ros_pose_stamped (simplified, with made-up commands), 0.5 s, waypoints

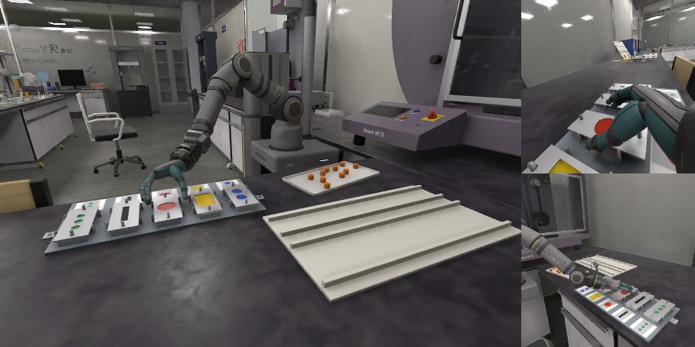R 437 -499 846, 82 -1 -57, 8 -99 13, 68, tips 13 -1 104, 18 79 105, 3 80 105. Base. Camera 1048 -503 1112, -87 34 -35, 37 93 -1
pose: {position: {x: 0.4373, y: -0.4995, z: 0.8462}, orientation: {x: 0.884, y: 0.063, z: 0.461, w: 0.038}}
gripper: {position: 0.0679}
thumb: {thumb_x: 0.0129, thumb_y: -0.0012, thumb_z: 0.1042}
index: {index_x: 0.0178, index_y: 0.0790, index_z: 0.1054}
middle: {middle_x: 0.0035, middle_y: 0.0796, middle_z: 0.1051}
base: {forward: 0.0000, left: 0.0000, turn_left: 0.000}

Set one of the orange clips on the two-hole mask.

pose: {position: {x: 0.4375, y: -0.4989, z: 0.8612}, orientation: {x: 0.884, y: 0.064, z: 0.461, w: 0.038}}
thumb: {thumb_x: 0.0129, thumb_y: -0.0012, thumb_z: 0.1043}
index: {index_x: 0.0177, index_y: 0.0792, index_z: 0.1054}
middle: {middle_x: 0.0034, middle_y: 0.0793, middle_z: 0.1054}
base: {forward: 0.0000, left: -0.0001, turn_left: 0.000}
